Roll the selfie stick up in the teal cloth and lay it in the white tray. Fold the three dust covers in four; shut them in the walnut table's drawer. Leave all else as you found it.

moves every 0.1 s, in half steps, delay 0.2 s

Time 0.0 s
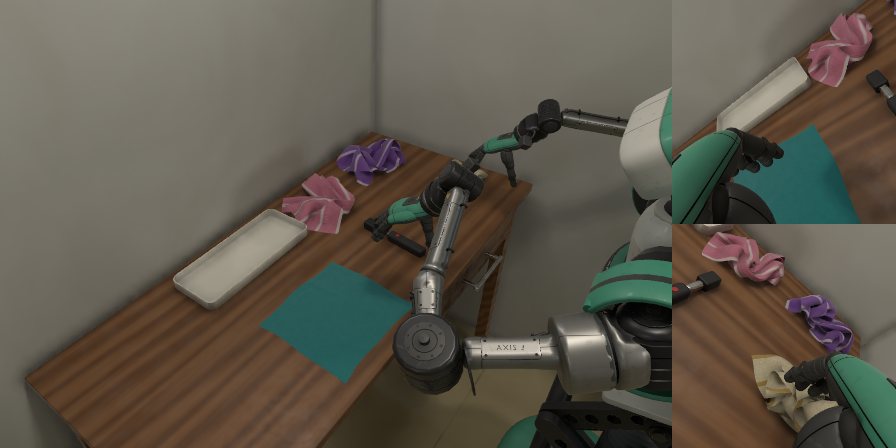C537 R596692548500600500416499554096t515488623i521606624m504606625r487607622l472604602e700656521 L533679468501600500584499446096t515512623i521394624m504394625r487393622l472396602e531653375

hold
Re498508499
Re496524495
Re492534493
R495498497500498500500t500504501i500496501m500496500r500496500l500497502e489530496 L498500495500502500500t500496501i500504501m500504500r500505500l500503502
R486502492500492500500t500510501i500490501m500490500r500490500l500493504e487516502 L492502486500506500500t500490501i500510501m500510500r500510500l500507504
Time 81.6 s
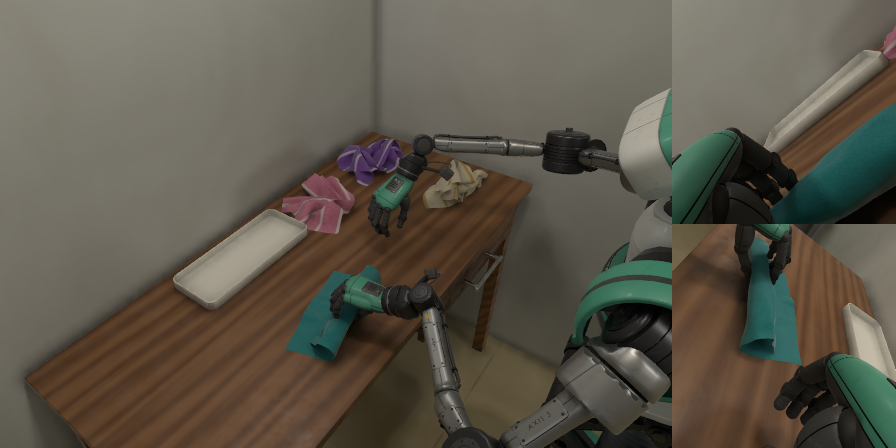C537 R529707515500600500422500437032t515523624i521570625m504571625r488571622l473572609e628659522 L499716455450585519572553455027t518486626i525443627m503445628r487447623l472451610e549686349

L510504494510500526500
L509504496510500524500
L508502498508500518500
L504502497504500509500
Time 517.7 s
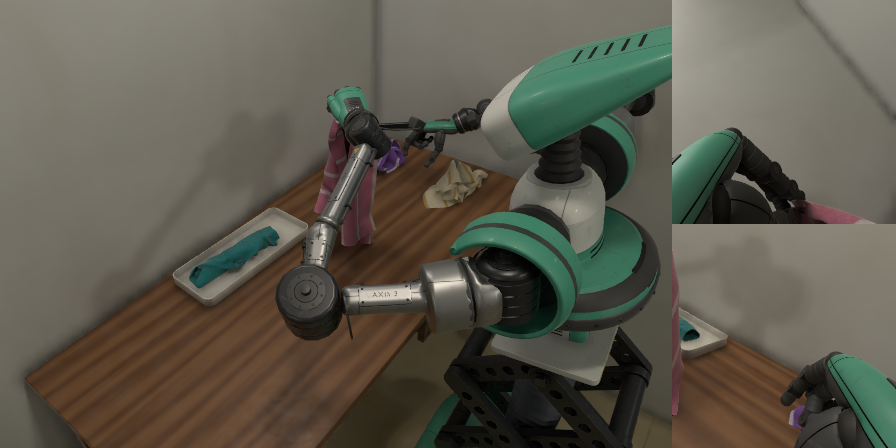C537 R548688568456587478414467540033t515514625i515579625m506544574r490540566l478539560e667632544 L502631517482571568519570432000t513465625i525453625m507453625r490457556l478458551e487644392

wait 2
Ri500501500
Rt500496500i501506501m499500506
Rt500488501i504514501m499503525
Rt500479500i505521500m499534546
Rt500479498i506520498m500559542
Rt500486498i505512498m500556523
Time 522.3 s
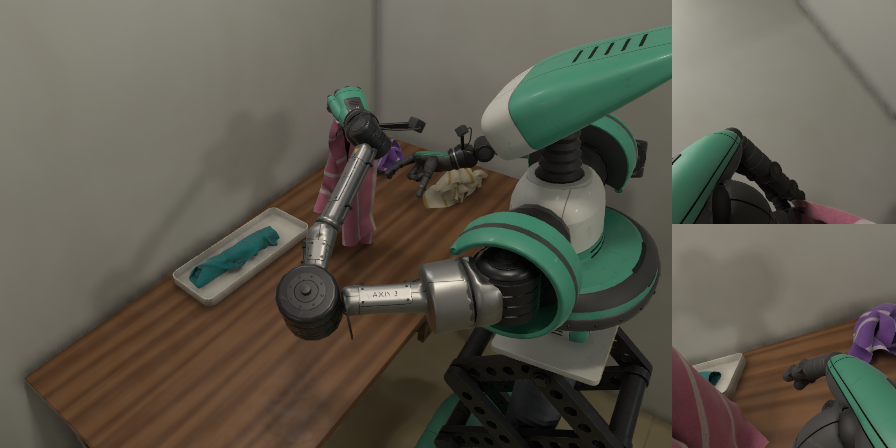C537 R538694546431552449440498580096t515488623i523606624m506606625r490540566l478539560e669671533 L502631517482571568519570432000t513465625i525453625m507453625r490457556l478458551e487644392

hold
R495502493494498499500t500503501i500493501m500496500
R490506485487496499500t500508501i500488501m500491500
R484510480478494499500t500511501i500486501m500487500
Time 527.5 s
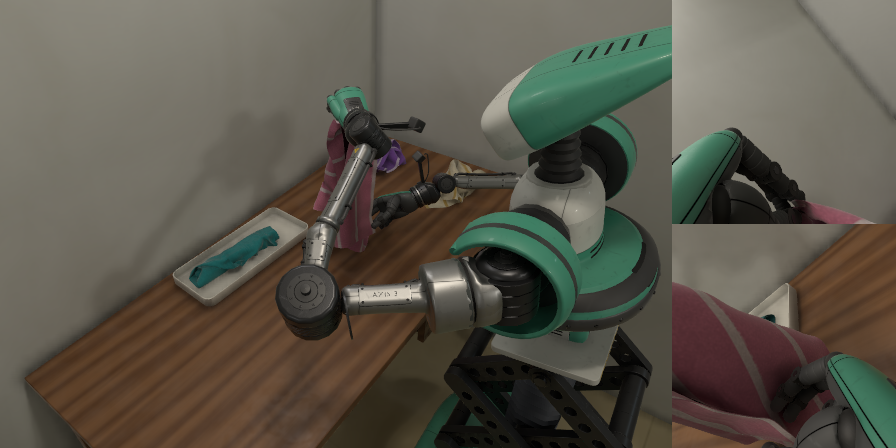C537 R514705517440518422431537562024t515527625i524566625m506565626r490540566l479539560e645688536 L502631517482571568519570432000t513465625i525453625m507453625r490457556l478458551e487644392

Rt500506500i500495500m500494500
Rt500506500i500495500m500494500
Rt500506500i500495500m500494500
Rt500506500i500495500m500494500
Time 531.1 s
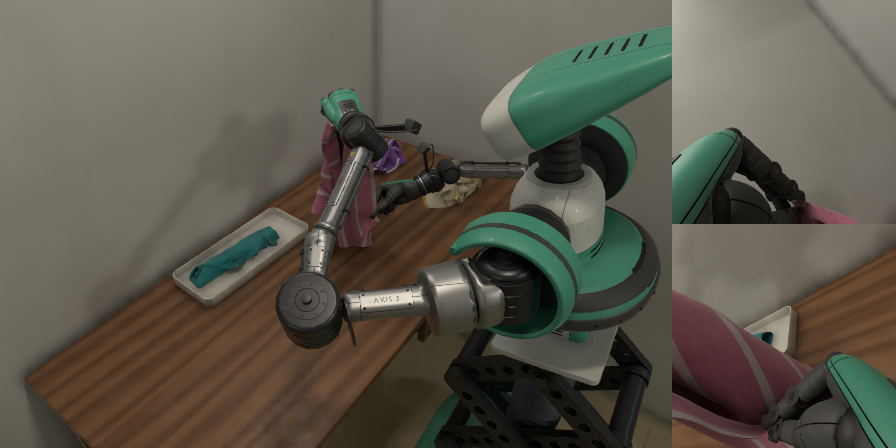C537 R517700523440535428431522569000t515544625i526546624m506549626r490543556l478542551e648684539 L499630512480571567521570432000t513465625i525453625m507453625r490457556l478458551e488643388

R509468521530500501500 L481498469498492499500
R509468521531498502500 L480502470498492499500
R509466521532498500500 L480502470497494501500e507492467
R507464520531500499500 L479502468497494501500e509492468
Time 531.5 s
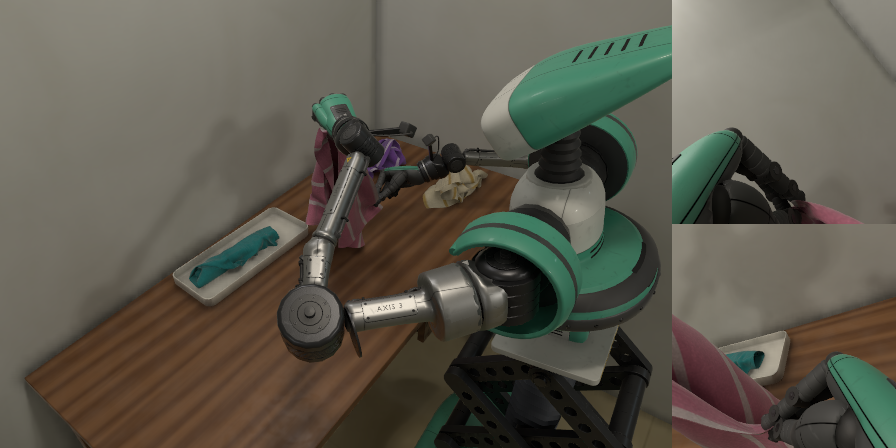C537 R519694528440551438431505572000t515544625i526546624m506549626r490543556l478542551e650679542 L494630505477572565525569432000t513465625i525453625m507453625r490457556l478458551e488643381

R506464517530500501500 L481504469498492499500e509496468
R506462517531500502500 L480508470498492499500
R506460517532500500500 L480510470498492499500
R505458516531500499500 L482512471498492499500
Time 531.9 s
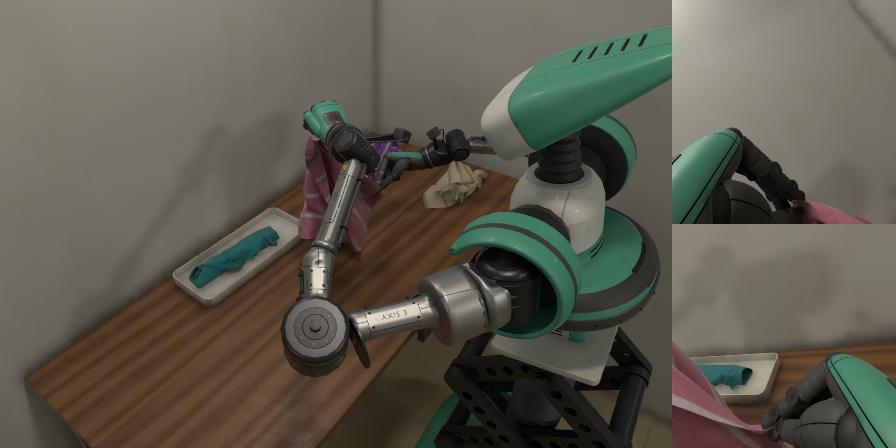C537 R521687533440564452430488571000t515544625i526547624m506549626r490543556l478542551e651674545 L490631498474573563529568433000t513465625i525453625m507453625r490457556l478458551e490642374

R503458515530500501500 L483512472498492499500
R502458513531500502500 L483512472498492499500
R503456511532500500500 L485514473498492499500
R501454510532498500500 L485518473498492499500
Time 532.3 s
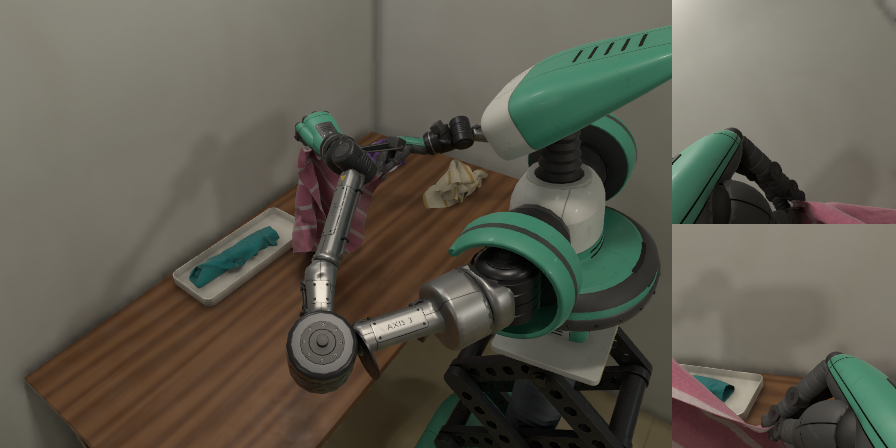C537 R522679537440574468430473566000t515545625i526547625m506549626r490543556l478542551e650669547 L485634492471574560533567434000t513465625i525453625m507453625r490457556l478458551e492642368

R500456509530498501500 L484520475498492499500
R499454506530500501500 L486522476498492499500
R497454505532500500500 L489524478497492501500
R497454505532500500500 L489524478497490501500
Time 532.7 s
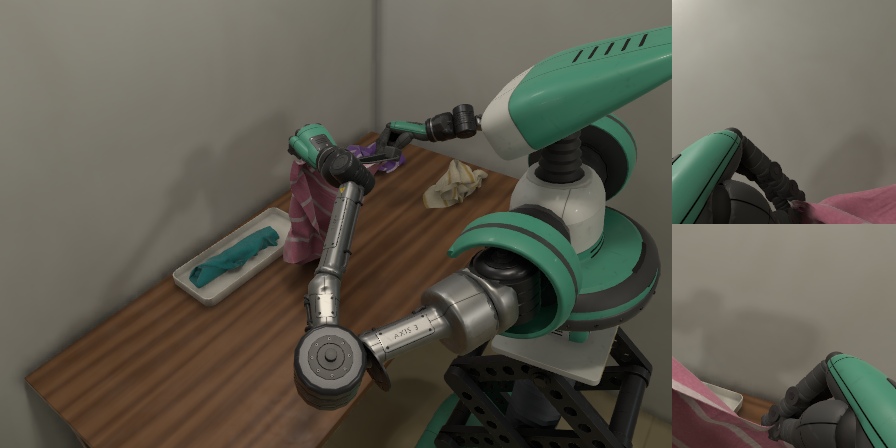C537 R522668540441580488430456556000t515545625i526547625m506549626r490543556l478542551e648664551 L481639486467575557538566435000t513465625i525453625m507453625r490457556l478458551e496643361

R496454503530500501500 L490526481498490499500
R495452502530500501500 L491526483498492499500
R493452501532500500500 L493524487498492499500
R492454498531500499500 L495520488498492499500
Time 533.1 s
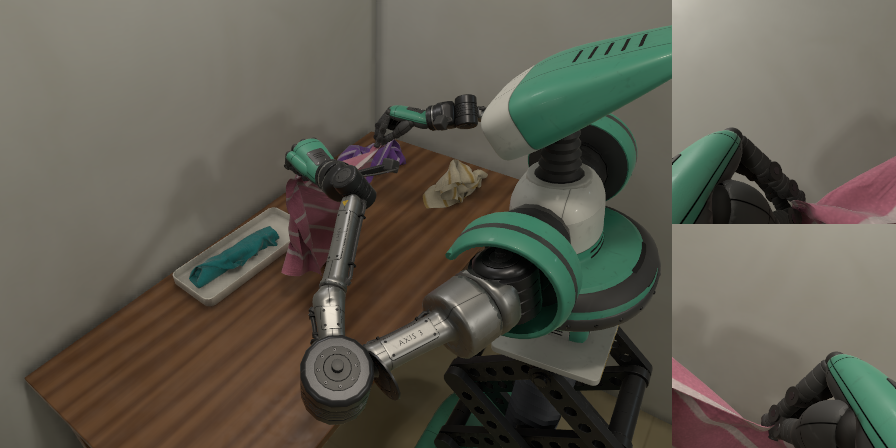C537 R521659541441580505430446546000t515545625i526547625m506549626r490543556l478542551e644663553 L479644482464576554542565437000t513465625i525453625m507453625r490457556l478458551e497644358

R492460498525498500500 L496516491
R494468499522498501500 L497510496498498499500
R498480499515500502500 L499506497500498500500
R500488500 L499502497500498500500
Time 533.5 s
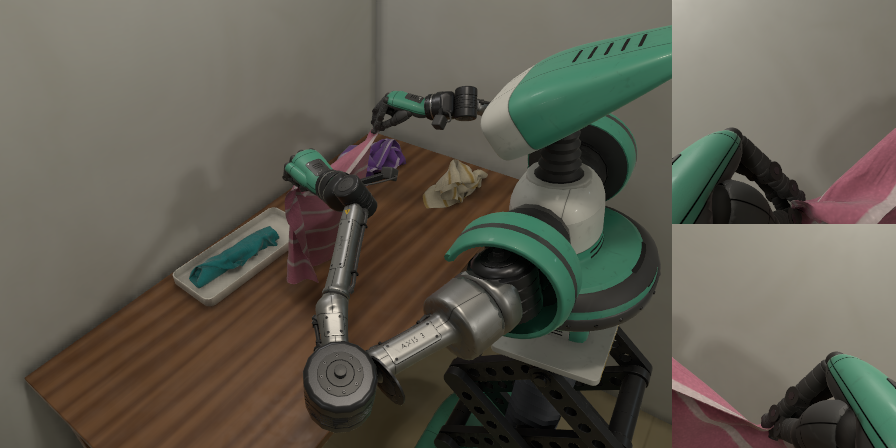C537 R520650542441578521430437533000t515545625i526547625m506549626r490543556l478542551e637663555 L478648479462577552545564438000t513465625i525453625m507453625r490457556l478458551e499645356

R500496500503500499500
R500498500 L500498500
hold
hold
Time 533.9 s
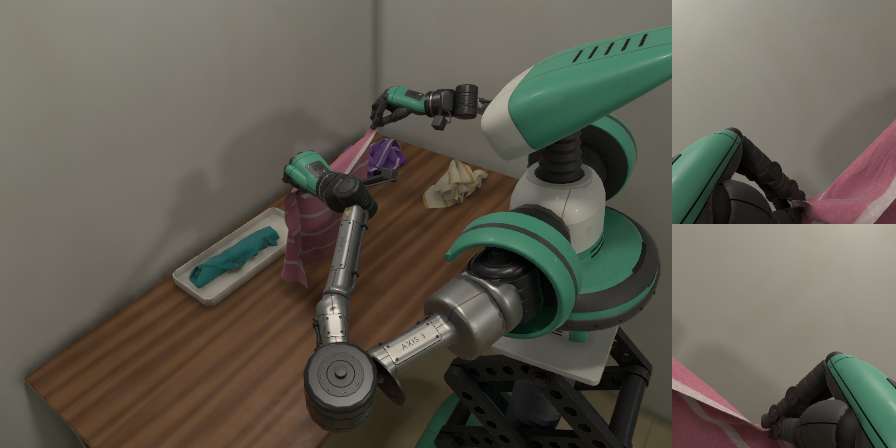C537 R519648542441577526430436530000t515545625i526547625m506549626r490543556l478542551e635663555 L478648479462577551546564439000t513465625i525453625m507453625r490457556l478458551e499645356

hold
hold
hold
hold
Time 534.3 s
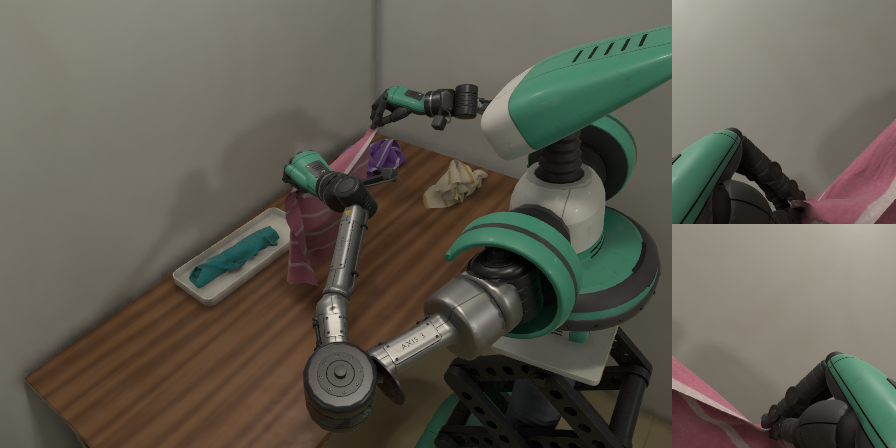C537 R519648542441577526430436530000t515545625i526547625m506549626r490543556l478542551e635663555 L478648479462577551546564439000t513465625i525453625m507453625r490457556l478458551e499645356

hold
hold
hold
hold
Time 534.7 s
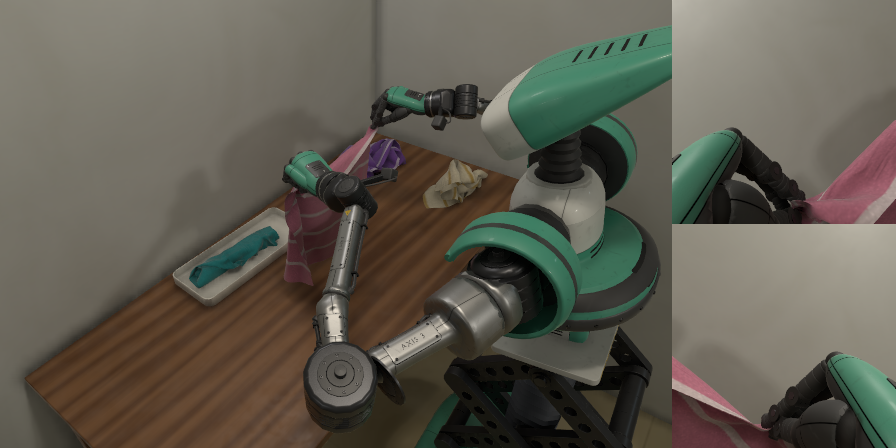C537 R519648542441577525430436530000t515545625i526547625m506549626r490543556l478542551e635663555 L478648479462577551546564439000t513465625i525453625m507453625r490457556l478458551e499645356

hold
hold
hold
hold
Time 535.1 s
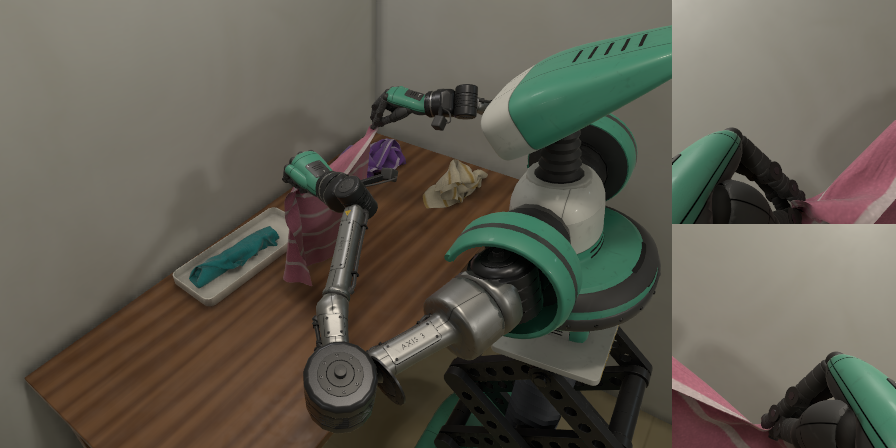C537 R519648542441577525430436530000t515545625i526547625m506549626r490543556l478542551e635663555 L478648479462577551546564439000t513465625i525453625m507453625r490457556l478458551e499645356

hold
hold
hold
hold
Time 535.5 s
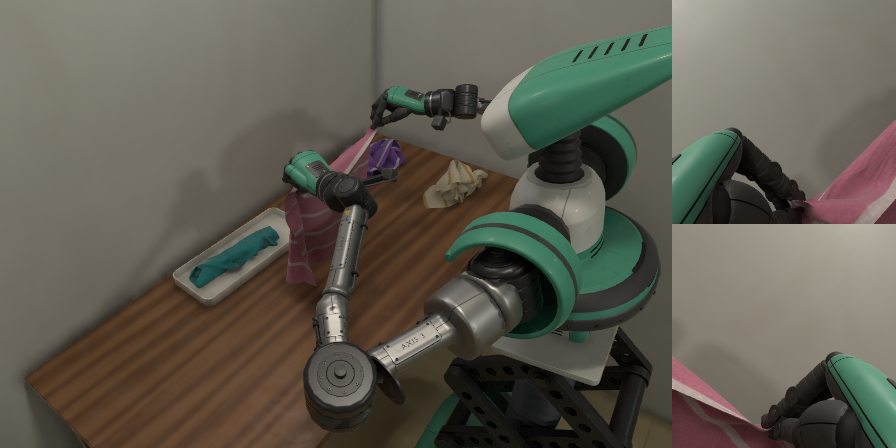C537 R519648542441577525430436530000t515545625i526547625m506549626r490543556l478542551e635663555 L478648479462577551546564439000t513465625i525453625m507453625r490457556l478458551e499645356

hold
hold
hold
hold
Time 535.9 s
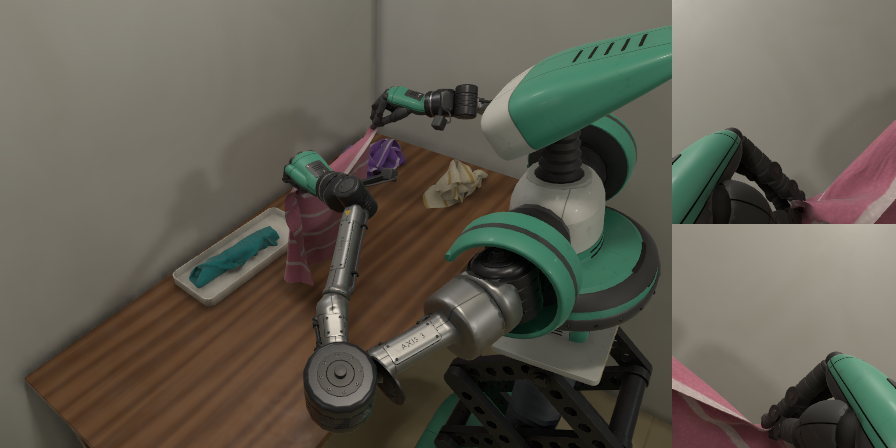C537 R519648542441577525430436530000t515545625i526547625m506549626r490543556l478542551e635663555 L478648479462577551546564439000t513465625i525453625m507453625r490457556l478458551e499645356

hold
R502494501500498500500 L502506501503500495500
R501490503 L503516504505500487500
R500484504500496500500e504486505 L504524505508498482500
R498480503501496503500e504484505 L507532508509498475500
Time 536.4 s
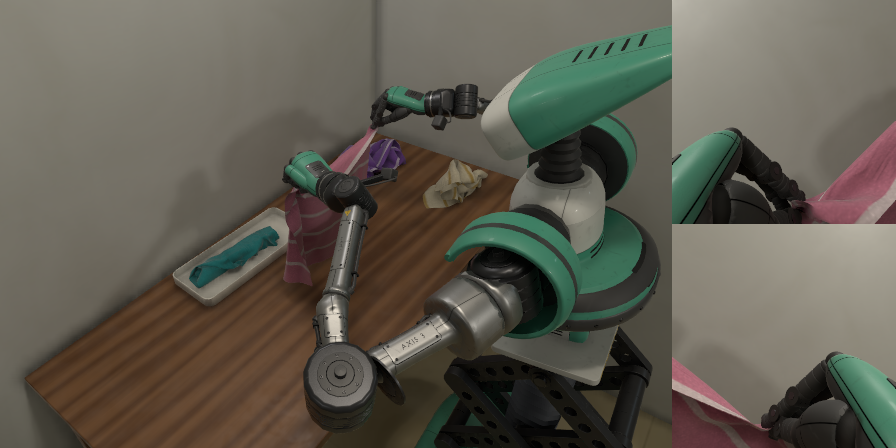C537 R519647542441577525429436530000t515545625i526547625m506549626r490543556l478542551e636663555 L478649479463577552547564439000t513465625i525453625m507453625r490457556l478458551e499645356

R498474503501494503500e503488504 L508536509511500472500
R498472503499492502500 L508536511512500470500
R498468503501492503500 L509536512512498470500e500506500
R496468503501492503500 L510536515512498470500
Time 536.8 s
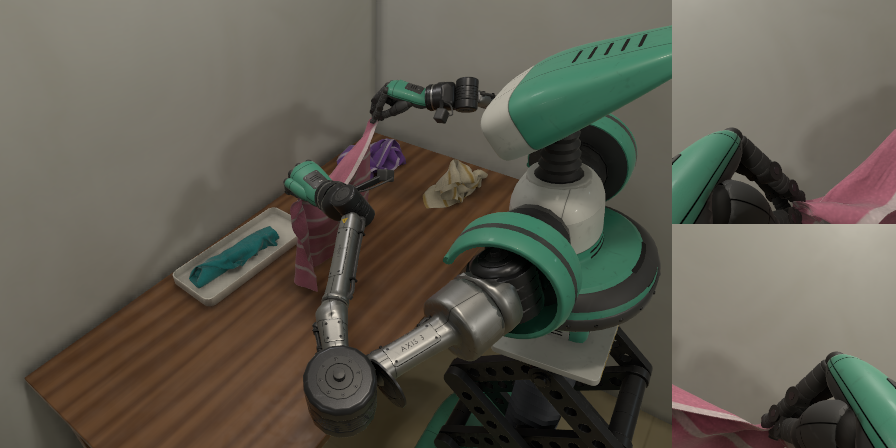C537 R519643543439576523429435527000t515545625i526547625m506549626r490543556l478542551e636660556 L480656481476579557558558444000t514465625i525453625m507453625r490457556l478458551e499647356

R495468502501490503500 L510536515512498470500
R494466499501490503500 L511538518512500470500
R492466498501490503500 L513536519512498470500
R491466495501490503500 L514534520510498469500
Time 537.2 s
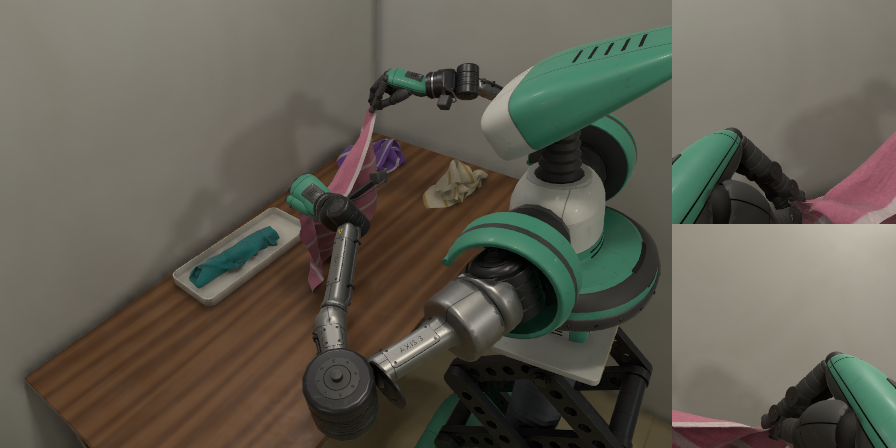C537 R518636543437575519429434522000t515545625i526547625m506549626r490543556l478542551e635658557 L483664484493577564572548450000t514465625i525453625m507453625r490457556l478458551e499650356

R490468494501490503500 L515532522510500469500
R489468491501490503500 L515532522511500472500
R488470489501490503500 L515532522511498472500
R487472486501490503500 L516530525512498470500
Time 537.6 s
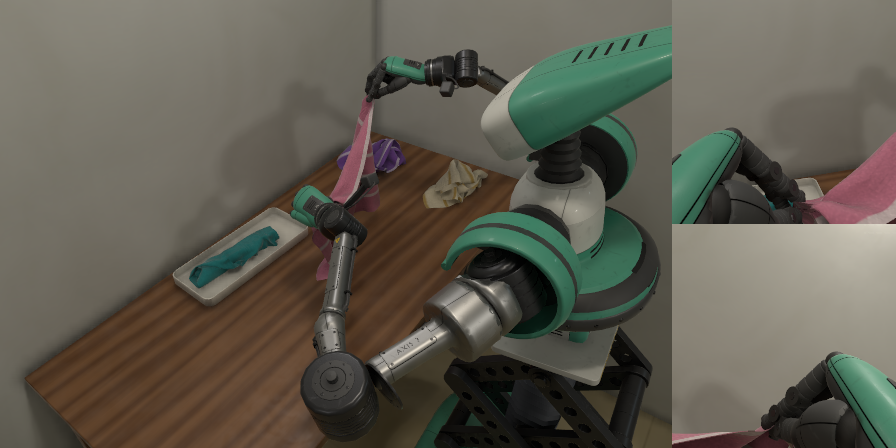C537 R516629542434574515428432517000t515545625i526547624m506549626r490543556l478542551e631658558 L486671489510571570582535454000t514465625i525453625m507453625r490457556l478458551e499655359

R486474485501490503500 L518528526512498470500
R486476485501488503500 L517528528512498470500
R486480485501490503500 L518526529512498470500
R486482485501492503500 L520526530512498470500
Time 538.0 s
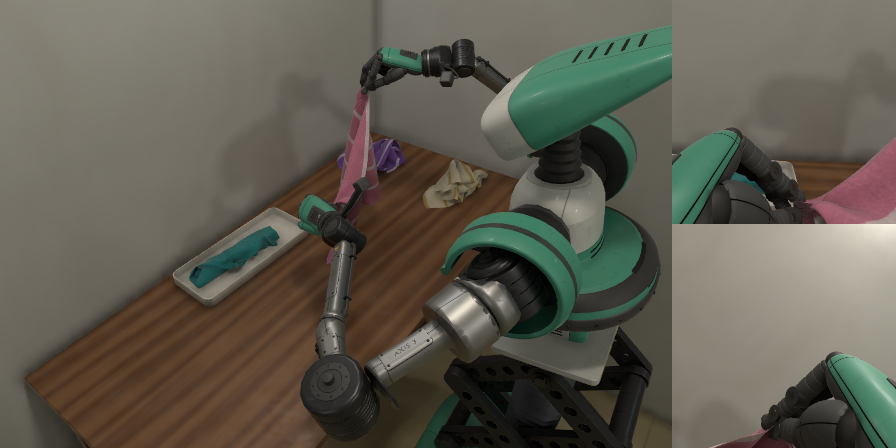C537 R513623539432572511428431511000t515546625i526547624m506549626r490543556l478542551e625657558 L490678495524560576588519457000t514464625i525453625m507453625r490457556l478458551e499661363

R487484486499492502500 L520524530511498472500
R489486487499492502500 L519522531511498472500
R492492489501494503500 L518518529510498474500e503526523
R497494494 L515516522509500480500
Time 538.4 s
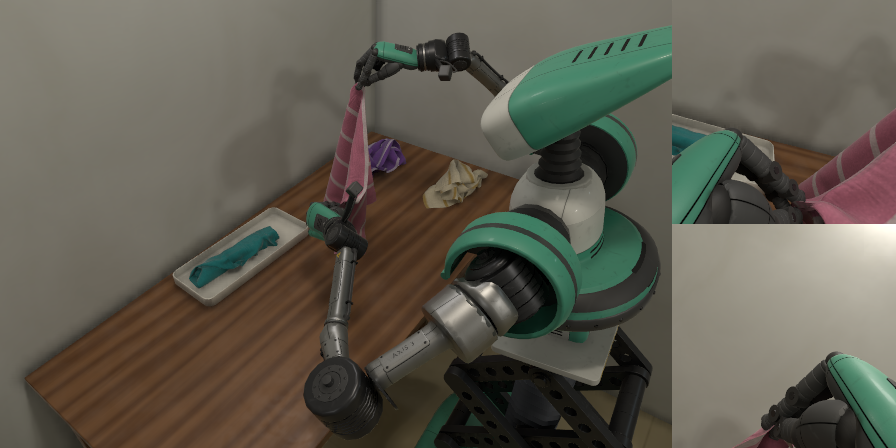C537 R510619536430571506429430506000t515546625i526546624m506549626r490543556l478542551e620657559 L495683501535547581591503460000t515464625i525452625m507453625r490457556l478458551e499669368

R499496497 L508508514505500487500
R499498497 L506504506
L502502501501500498500
hold
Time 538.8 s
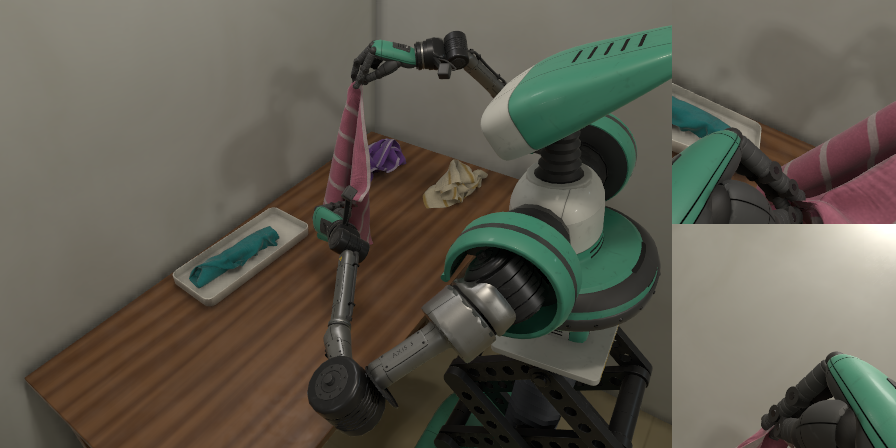C537 R508618535429571504429429504000t515546625i526546624m506549626r490543556l478542551e618657558 L498686507541536584591491460000t515464625i525452625m507453625r490457556l478458551e500674372

hold
hold
hold
hold
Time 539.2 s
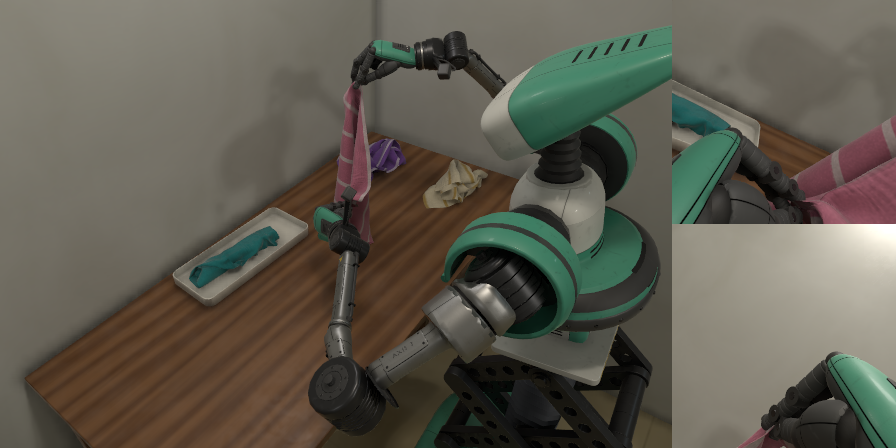C537 R508618534429571504429429504000t515546625i526546624m506549626r490543556l478542551e618657558 L499686507541535584591490460000t515464625i525452625m507453625r490457556l478458551e501674372

Li494513494
Lt503476490i496507497m498507495r500500501l500500501
Lt501496497i499492501m500490499r500501504l500501503
Lt500513499i500478501m500476500r500501506l500501505
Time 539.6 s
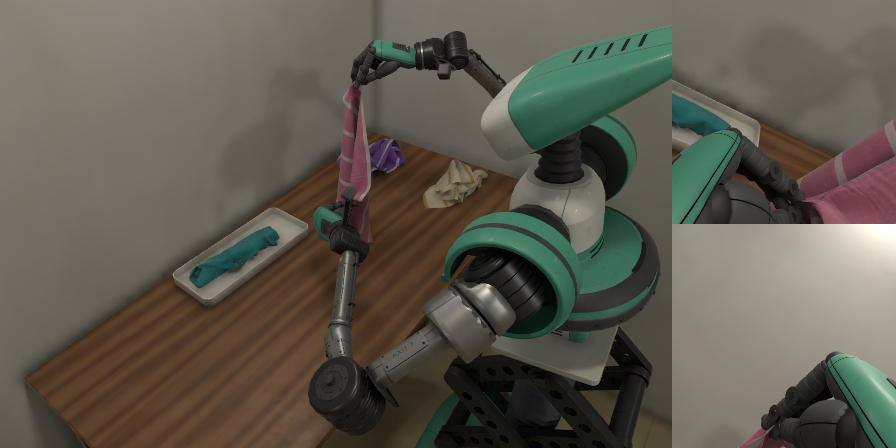C537 R508618534429571504430429504000t515546625i526546624m506549626r490543556l478542551e618657558 L499686507541535584591490460000t515464625i525452625m507453625r490457556l478458551e501674372

Lt500519500i500480500m500479500r500502508l501502507
R500498500 Lt500519501i499481499m500481500
Lt500509500m500492500r500502503l501501503
Lt500502500m500497500r500500502
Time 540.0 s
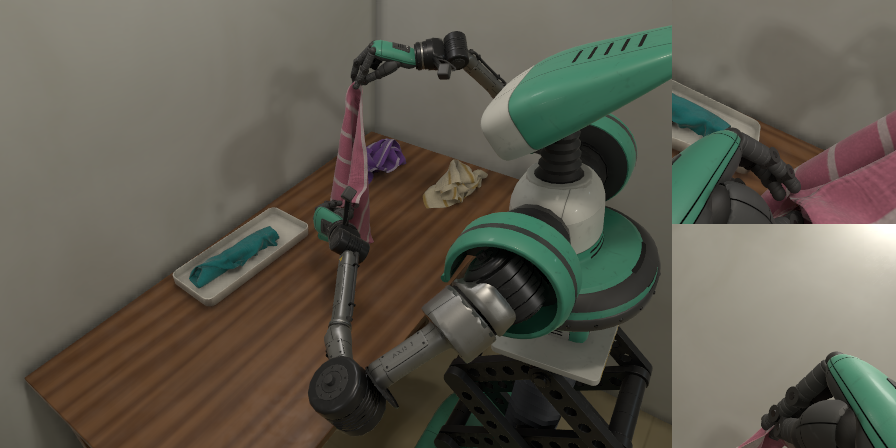C537 R508618534429571504430429504000t515546625i526546624m506549626r490543556l478542551e618657558 L499686507541535584591490460024t515473624i525435626m506433625r490459562l478460556e501674372

Li500499500r500500501
hold
hold
hold
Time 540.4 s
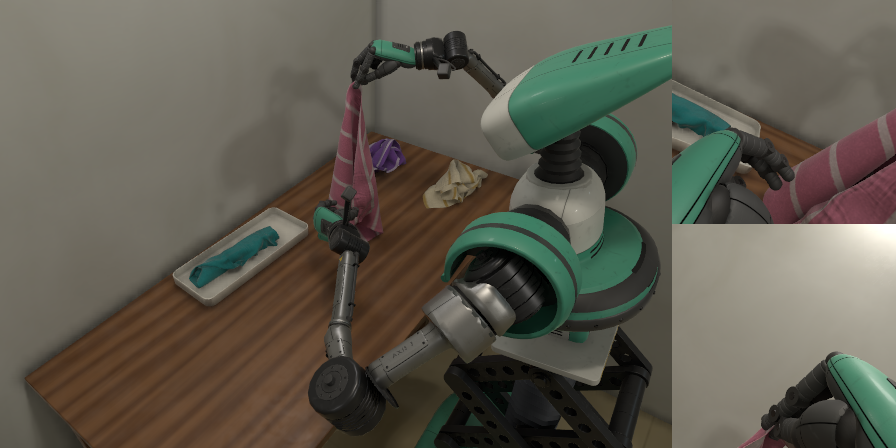C537 R508618534429571504429429504000t515546625i526546624m506549626r490543556l478542551e618657558 L499686507541535584591490460041t515481624i523426625m506425625r490460566l479461559e501674372

hold
hold
hold
hold
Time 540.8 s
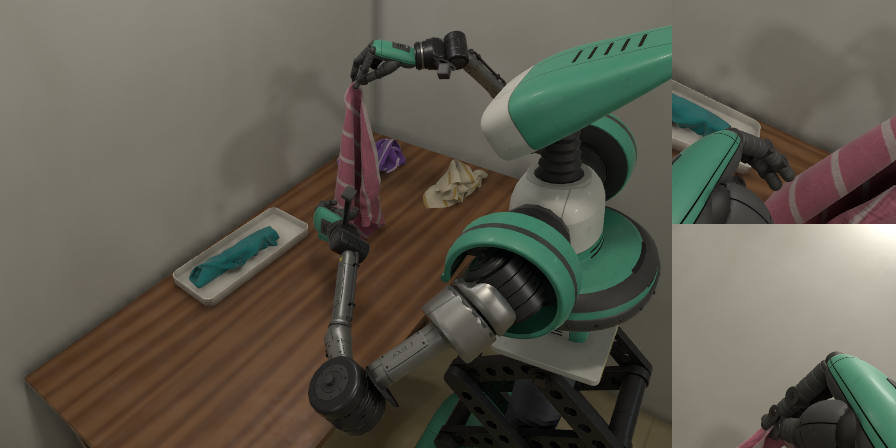C537 R508618534429571504430429504000t515546625i526546624m506549626r490543556l478542551e618657558 L499686507541535584591490460040t515481624i524426625m506426625r490460566l479461559e501674372

hold
hold
hold
hold
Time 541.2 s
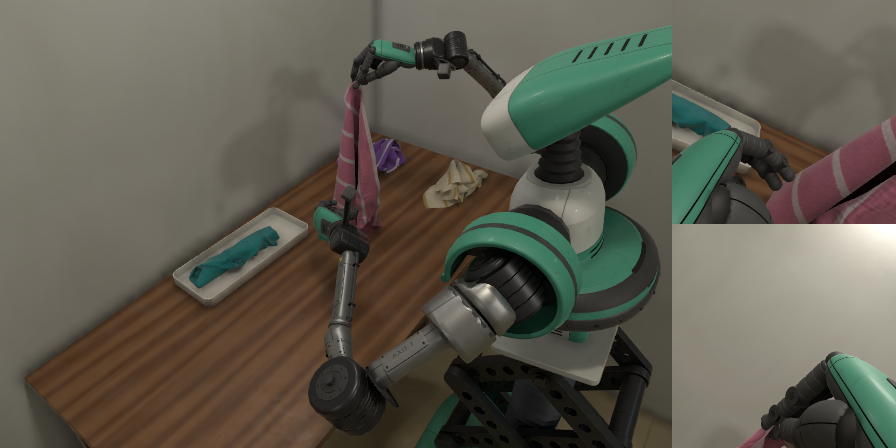C537 R508618534429571504430429504000t515546625i526546624m506549626r490543556l478542551e618657558 L499686507541535584591490460040t515481624i524426625m506426625r490460566l479461559e501674372

hold
hold
L498502495
L496504486
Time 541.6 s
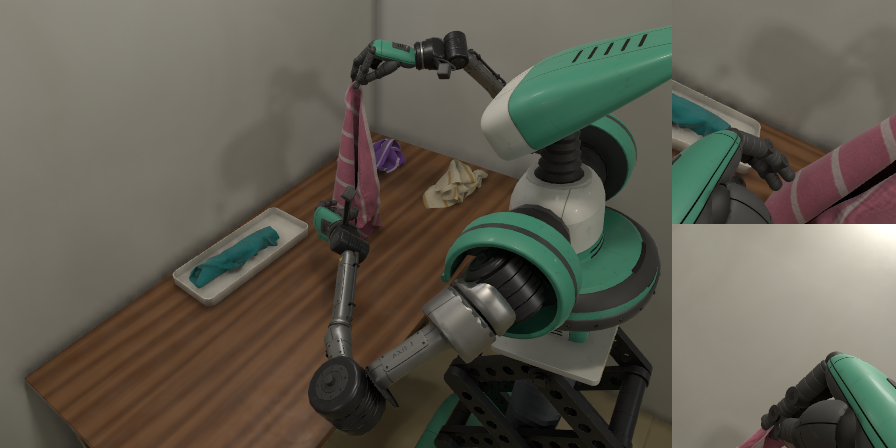C537 R508618534429571504430429504000t515546625i526546624m506549626r490543556l478542551e618657558 L499686507541535584591490460040t515481624i524426625m506426625r490460566l479461559e501674372

L492508477
L490510474
L489512471
L488514468
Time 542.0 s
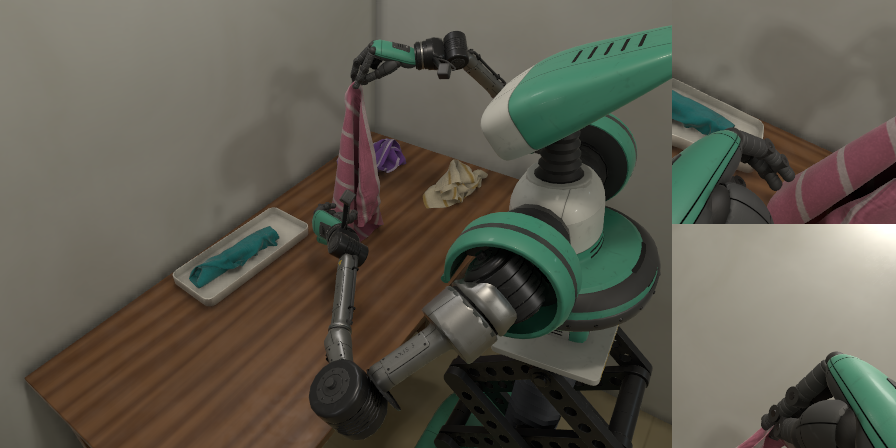C537 R508618534429571504430429504000t515546625i526546624m506549626r490543556l478542551e618657558 L498687504541535584591490460040t515481624i524426625m506426625r490460566l479461559e501673369

L486514467
L488512468
L491510475
L493508480
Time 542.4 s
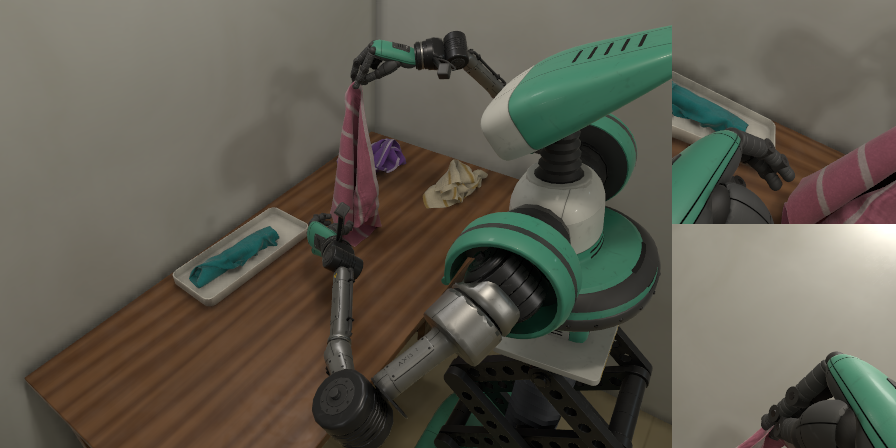C537 R508618534429571504430429504000t515546625i526546624m506549626r490543556l478542551e618657558 L495690497541535584591490460040t515481624i524426625m506426625r490460566l479461559e503671363

L495506488
L498502495
L499500497
hold
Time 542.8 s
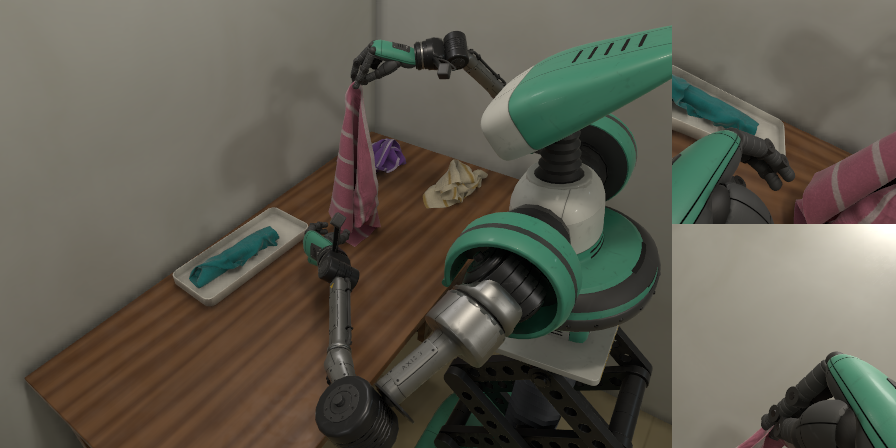C537 R508618534429571504430429504000t515546625i526546624m506549626r490543556l478542551e618657558 L493692493541535584591490460040t515481624i524426625m506426625r490460566l479461559e504668359

hold
hold
hold
hold
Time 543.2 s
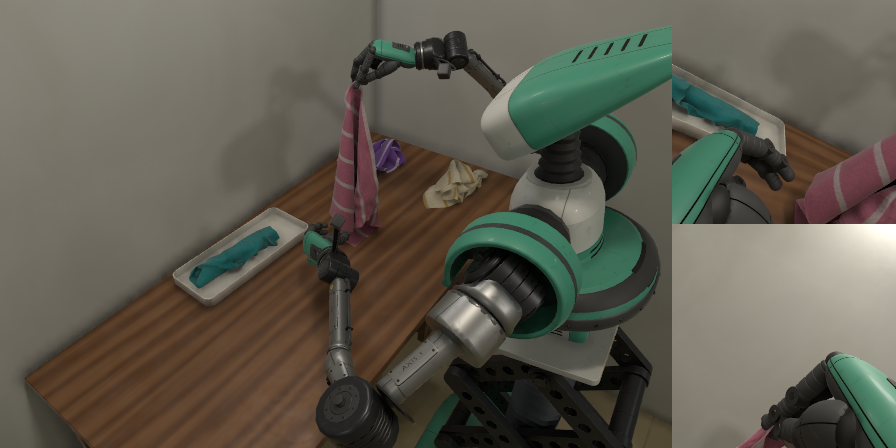C537 R508618534429571504430429504000t515546625i526546624m506549626r490543556l478542551e618657558 L493692493541535584591490460040t515481624i524426625m506426625r490460566l479461559e504668358

hold
L500500500
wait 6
R501494498 L500494500
R504480497e498486495 L500480500e512500500
R504462497e499474490 L501462498e525496500
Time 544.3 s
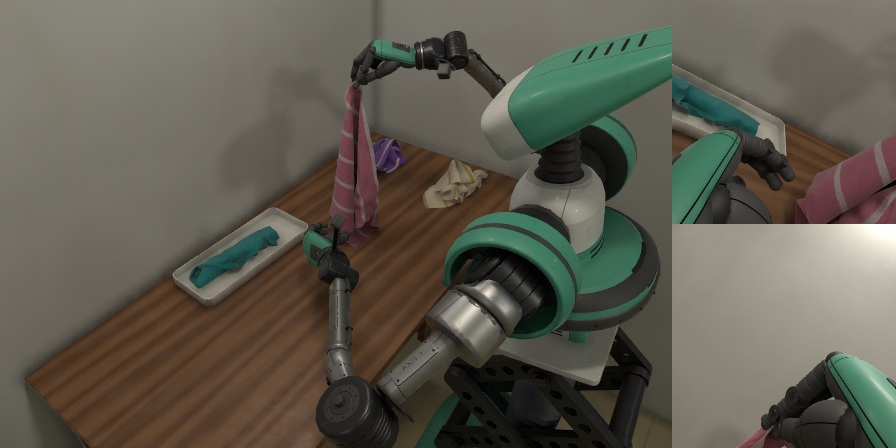C537 R508618534429571504430429504000t515546625i526546624m506549626r490543556l478542551e618657558 L493693493541535584591490460040t515481624i524426625m506426625r490460566l479461559e504668358

R504448497e498462487 L502448497502500501500e528486500
R504446497e494460490 L504446497e524484502
R500452500e494462490 L502452501e520484505
R497462501e500466491 L499462502e518480505
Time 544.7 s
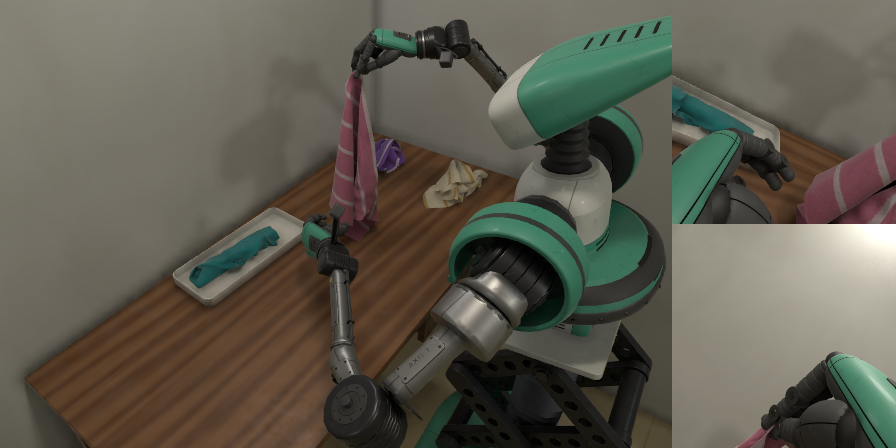C537 R509608534429570504430429504000t515546625i526546624m506549626r490543556l478542551e616649556 L493683492541535584591491460040t515481624i524426625m506426625r490460566l479461559e509666358

R497466501e503466490 L497464501e518480505
R499462502e500466491 L500462500e519482506
R499464502e499468490 L500464500e523486508
R500474500e504474489 L500476500e527490509
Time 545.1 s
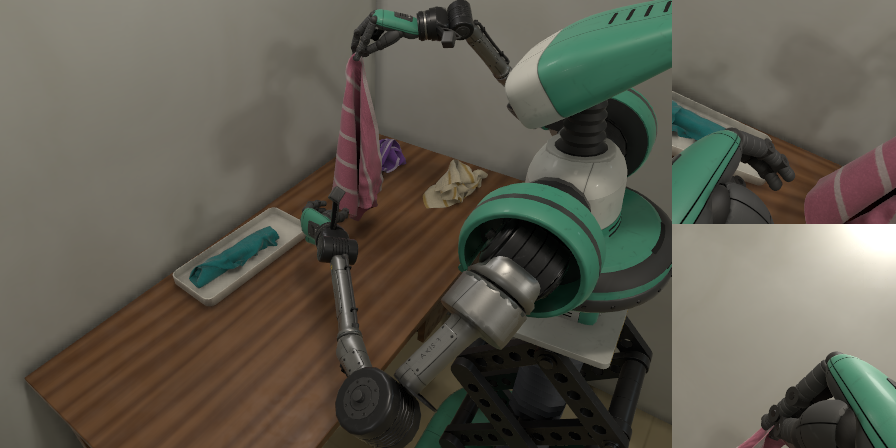C537 R509600534429571504430429504000t515546625i526546624m506549626r490543556l478542551e616643555 L493675493541535584591491460040t515481624i524426625m506426625r490460566l479461559e512662359

R497490501e505488491 L500490500498500499500e526500508
L500500500
hold
hold
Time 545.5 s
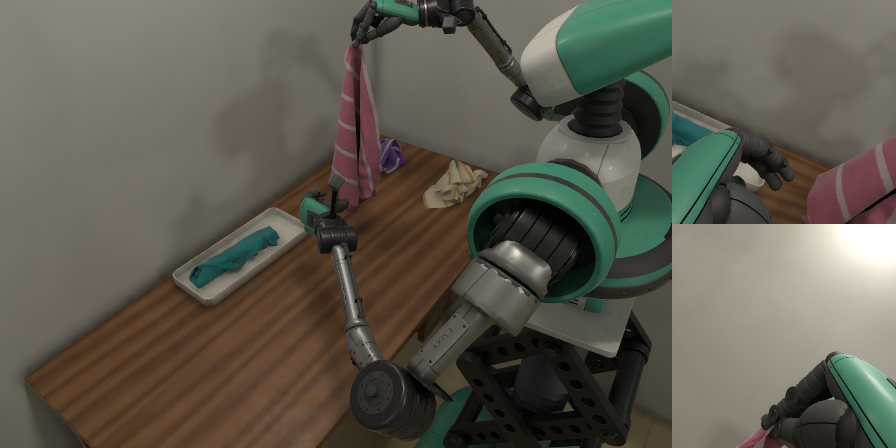C537 R509595534429570504430429504000t515546625i526546624m506549626r490543556l478542551e616638553 L493669493541535584591490460040t515481624i524426625m506426625r490460566l479461559e517660361

hold
hold
R503498499500498500500
hold
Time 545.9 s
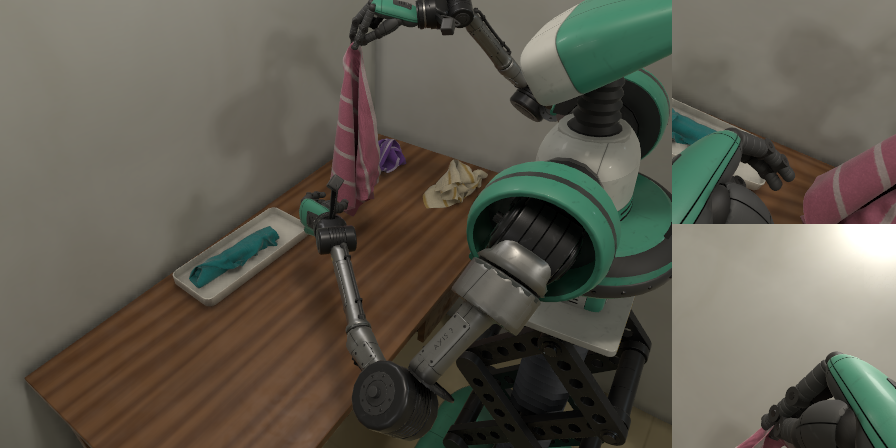C537 R508595534429571504429429504000t515546625i526546624m506549626r490543556l478542551e616638553 L493670493541535584591490460040t515481624i524426625m506426625r490460566l479461559e518661361

hold
hold
hold
hold
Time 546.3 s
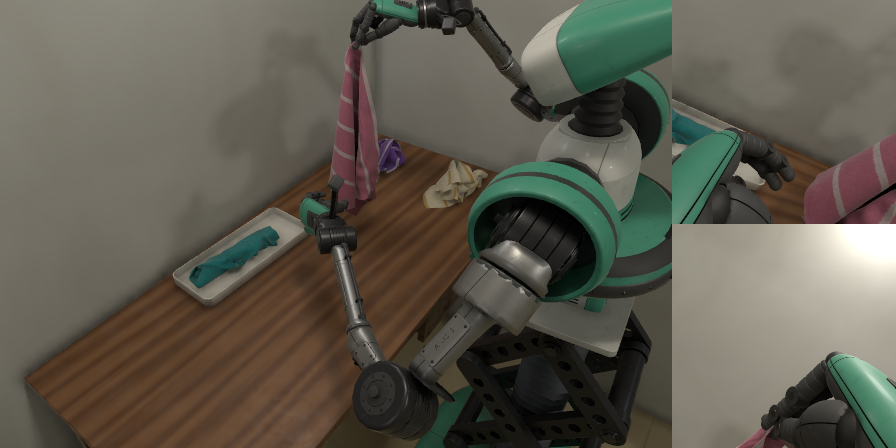C537 R508595534429571504429429504000t515546625i526546624m506549626r490543556l478542551e616638553 L493670493541535584591490460040t515481624i524426625m506426625r490460566l479461559e518661361

hold
hold
hold
hold
